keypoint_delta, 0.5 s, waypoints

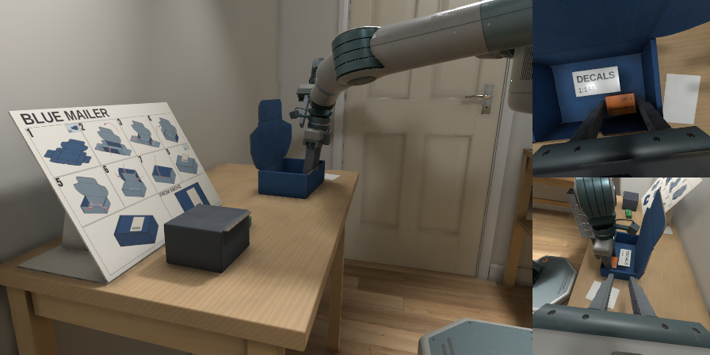R 147 113 1262, -24 73 -64, -94 0 35, 36. L 136 278 1111, -13 99 4, 36 0 93, 71. Base. Camera 1055, 0 24 97, 100 0 0

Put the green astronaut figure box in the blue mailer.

R500500500500500500500500500 L490418489499500500500500500 B500500500
